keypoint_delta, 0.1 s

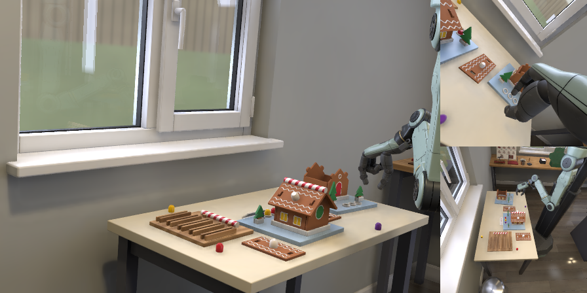R 532 379 1802, 2 98 17, -76 -10 65, 19, tips 20 29 148, 20 81 150, 8 53 90, -13 49 80. Base. Camera 501, 1 17 99, 100 -8 0

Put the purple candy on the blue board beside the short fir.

R490499462514496520518498511t500503499i500497499m500500499r500500499 B500500500
